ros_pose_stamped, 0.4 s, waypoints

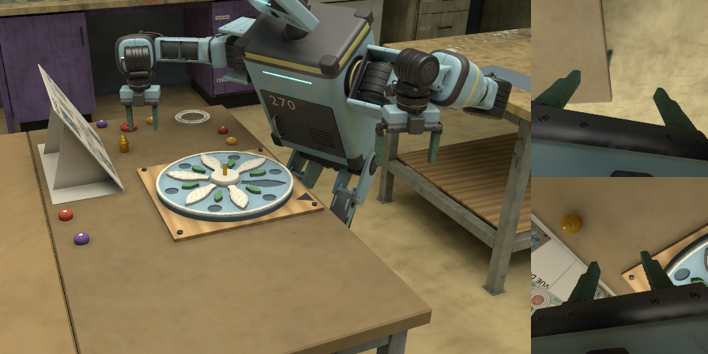R 432 -336 112, 0 1 -100, -61 79 1, 62. L 422 496 243, 0 0 -100, -69 72 0, 110. Base. Camera 1612 985 835, -72 -53 -46, -60 80 1
right_pose: {position: {x: 0.4320, y: -0.3364, z: 0.1120}, orientation: {x: -0.323, y: 0.947, z: 0.004, w: 0.001}}
right_gripper: {position: 0.0616}
left_pose: {position: {x: 0.4221, y: 0.4959, z: 0.2433}, orientation: {x: -0.373, y: 0.928, z: 0.001, w: 0.000}}
left_gripper: {position: 0.1100}
base: {forward: 0.0000, left: 0.0000, turn_left: 0.000}

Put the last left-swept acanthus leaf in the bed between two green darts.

right_pose: {position: {x: 0.4302, y: -0.4873, z: 0.1117}, orientation: {x: -0.111, y: 0.994, z: -0.001, w: 0.002}}
left_pose: {position: {x: 0.4219, y: 0.4960, z: 0.2429}, orientation: {x: -0.373, y: 0.928, z: 0.002, w: 0.000}}
base: {forward: 0.0001, left: 0.0001, turn_left: 0.000}
